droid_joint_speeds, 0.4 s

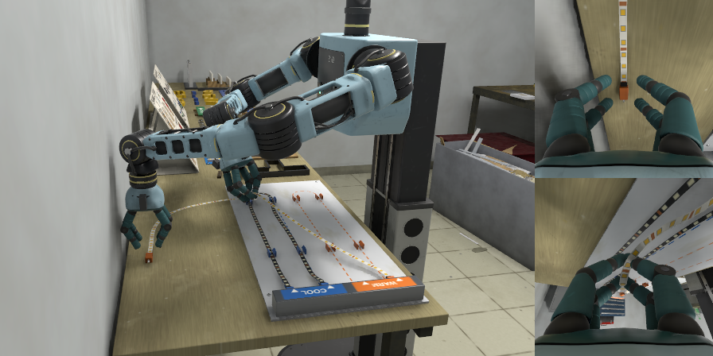R joints 57 28 -79 105 -95 73 36, 336 37 82, -29 41 -87, -82 -57 0, 0, tips 18 -3 130, 19 6 131, -19 2 130, -19 -7 130. L joints 70 19 -80 52 73 -81 30, 590 159 40, 0 0 -100, -100 5 0, 32, tips 19 24 131, 19 -24 131, -19 -24 131, -19 24 131. Torso joints 776. Base. Camera 526 1179 542, -19 -92 -33, -98 20 1

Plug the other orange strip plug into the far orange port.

[0.00, 0.00, 0.00, 0.00, 0.00, 0.00, 0.00, 1.00, 0.000, 0.000, 0.000, 0.000, 0.000, 0.000, 0.000, 0.000, 0.000, 0.000, 0.000, 0.000, -0.08, -0.09, 0.00, -0.18, -0.04, 0.11, -0.07, 0.72, 0.000, 0.000, 0.000, 0.000, 0.000, 0.000, 0.000, 0.000, 0.000, 0.000, 0.000, 0.000, 0.000, 0.000, 0.000, 0.000]
